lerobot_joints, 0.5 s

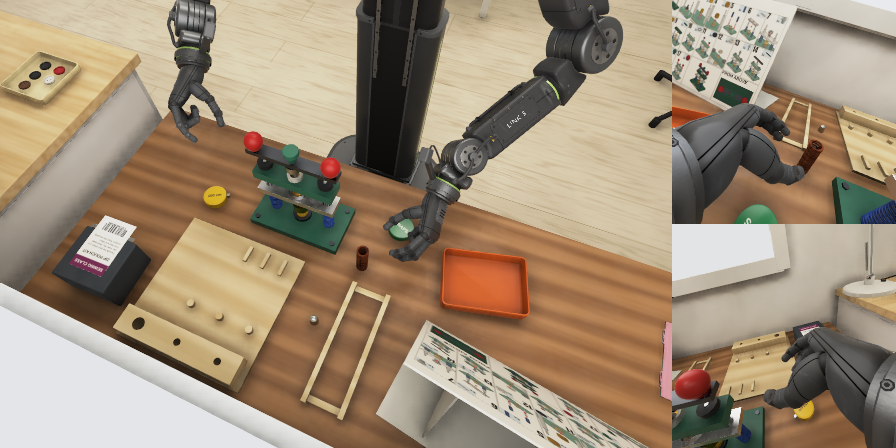R joints -8 47 -18 124 17 -38 92, 469 -188 204, 35 70 -62, 89 -45 0, 29, tips 13 10 104, 13 68 105, 5 36 62, -8 33 56, -18 32 50. L joints -5 40 -31 99 -24 -20 130, 485 199 80, 47 -68 -56, -82 -57 0, 45, tips 13 -10 105, 20 -67 105, 5 -68 105, -8 -34 55, -18 -33 50. Torso joints 822. Base. Camera 850 268 798, -43 -22 -87, -41 91 -3
{"right_j1.pos": -7.9, "right_j2.pos": 47.1, "right_j3.pos": -18.1, "right_j4.pos": 123.8, "right_j5.pos": 16.7, "right_j6.pos": -38.1, "right_j7.pos": 92.2, "right_grip.pos": 36, "right_thumb_x.pos": 12.7, "right_thumb_y.pos": 10.3, "right_thumb_z.pos": 104.3, "right_index_x.pos": 13.0, "right_index_y.pos": 68.1, "right_index_z.pos": 105.1, "right_middle_x.pos": 5.4, "right_middle_y.pos": 36.5, "right_middle_z.pos": 62.5, "right_ring_x.pos": -7.9, "right_ring_y.pos": 33.4, "right_ring_z.pos": 55.9, "right_little_x.pos": -18.0, "right_little_y.pos": 32.5, "right_little_z.pos": 50.4, "left_j1.pos": -4.5, "left_j2.pos": 39.8, "left_j3.pos": -31.5, "left_j4.pos": 98.7, "left_j5.pos": -23.6, "left_j6.pos": -19.9, "left_j7.pos": 129.8, "left_grip.pos": 56, "left_thumb_x.pos": 12.6, "left_thumb_y.pos": -10.0, "left_thumb_z.pos": 104.5, "left_index_x.pos": 19.7, "left_index_y.pos": -67.1, "left_index_z.pos": 105.3, "left_middle_x.pos": 5.3, "left_middle_y.pos": -68.2, "left_middle_z.pos": 105.1, "left_ring_x.pos": -8.3, "left_ring_y.pos": -33.6, "left_ring_z.pos": 55.2, "left_little_x.pos": -17.5, "left_little_y.pos": -32.6, "left_little_z.pos": 50.2, "t1.pos": 822.0, "forward.pos": 0.0, "left.pos": 0.0, "turn_left.pos": 0.0}

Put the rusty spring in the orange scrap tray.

{"right_j1.pos": -7.7, "right_j2.pos": 47.1, "right_j3.pos": -17.6, "right_j4.pos": 124.3, "right_j5.pos": 16.2, "right_j6.pos": -39.8, "right_j7.pos": 92.3, "right_grip.pos": 37, "right_thumb_x.pos": 12.8, "right_thumb_y.pos": 10.1, "right_thumb_z.pos": 104.3, "right_index_x.pos": 13.0, "right_index_y.pos": 68.3, "right_index_z.pos": 105.1, "right_middle_x.pos": 5.3, "right_middle_y.pos": 36.5, "right_middle_z.pos": 62.6, "right_ring_x.pos": -8.0, "right_ring_y.pos": 33.7, "right_ring_z.pos": 55.9, "right_little_x.pos": -17.9, "right_little_y.pos": 32.5, "right_little_z.pos": 50.5, "left_j1.pos": -2.8, "left_j2.pos": 34.9, "left_j3.pos": -31.4, "left_j4.pos": 93.9, "left_j5.pos": -26.0, "left_j6.pos": -20.5, "left_j7.pos": 128.5, "left_grip.pos": 57, "left_thumb_x.pos": 12.6, "left_thumb_y.pos": -9.6, "left_thumb_z.pos": 104.6, "left_index_x.pos": 19.7, "left_index_y.pos": -68.3, "left_index_z.pos": 105.3, "left_middle_x.pos": 5.3, "left_middle_y.pos": -69.1, "left_middle_z.pos": 105.1, "left_ring_x.pos": -8.3, "left_ring_y.pos": -33.6, "left_ring_z.pos": 54.9, "left_little_x.pos": -17.3, "left_little_y.pos": -32.6, "left_little_z.pos": 50.4, "t1.pos": 822.0, "forward.pos": -0.1, "left.pos": 0.0, "turn_left.pos": 0.0}
